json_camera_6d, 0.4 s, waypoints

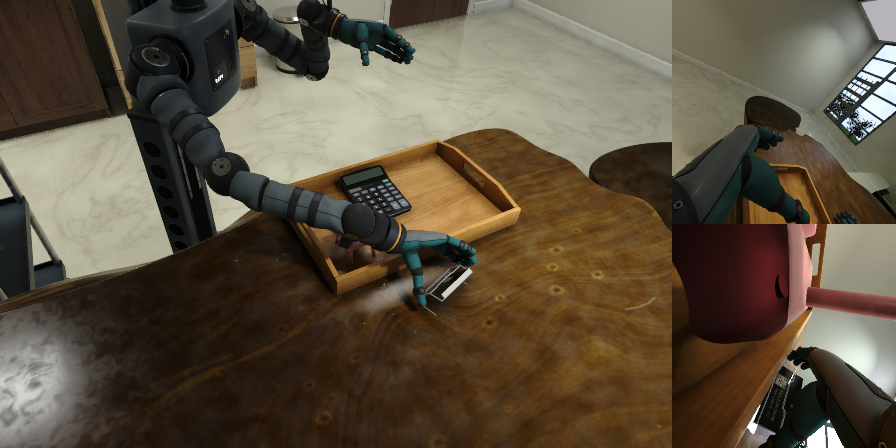R 208 113 910, 53 84 6, 71 -48 51, 96, tips 15 -21 118, 21 115 119, 4 116 120, -13 116 117, -28 112 96. L 117 -377 1062, 43 82 -37, -89 31 -34, 96, tips 15 12 123, 21 -106 124, 4 -106 125, -13 -107 122, -28 -104 102. Camera 736, 1 -72 -69
{"right": {"position": [0.208, 0.113, 0.910], "rotation": [-0.464, 0.231, 0.855, 0.708, -0.484, 0.514], "gripper": 0.096, "thumb": [0.015, -0.021, 0.118], "index": [0.021, 0.115, 0.119], "middle": [0.004, 0.116, 0.120], "ring": [-0.013, 0.116, 0.117], "little": [-0.028, 0.112, 0.096]}, "left": {"position": [0.117, -0.377, 1.062], "rotation": [0.166, -0.478, -0.863, -0.889, 0.306, -0.341], "gripper": 0.096, "thumb": [0.015, 0.012, 0.123], "index": [0.021, -0.106, 0.124], "middle": [0.004, -0.106, 0.125], "ring": [-0.013, -0.107, 0.122], "little": [-0.028, -0.104, 0.102]}}

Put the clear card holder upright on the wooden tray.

{"right": {"position": [0.210, 0.118, 0.913], "rotation": [-0.463, 0.235, 0.855, 0.708, -0.483, 0.516], "gripper": 0.096, "thumb": [0.015, -0.017, 0.120], "index": [0.021, 0.109, 0.122], "middle": [0.004, 0.110, 0.123], "ring": [-0.013, 0.111, 0.120], "little": [-0.028, 0.108, 0.100]}, "left": {"position": [0.117, -0.378, 1.062], "rotation": [0.165, -0.478, -0.863, -0.890, 0.306, -0.340], "gripper": 0.096, "thumb": [0.015, 0.012, 0.123], "index": [0.021, -0.106, 0.124], "middle": [0.004, -0.106, 0.125], "ring": [-0.013, -0.107, 0.122], "little": [-0.028, -0.104, 0.102]}}
